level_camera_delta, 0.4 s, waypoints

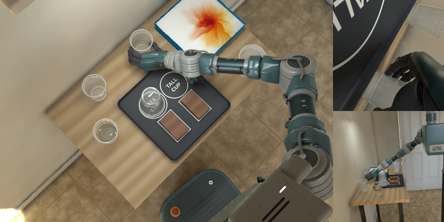R -75 1191 501, -42 45 79, -85 12 -52, 58, tips 16 8 124, 21 82 126, 4 82 125, -13 79 122, -27 79 109. Base. Camera 1224, 1 97 23, 100 -1 0

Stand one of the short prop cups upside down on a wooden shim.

R500449499499501500484t500506500i500498500m500500500r500499500l500501500
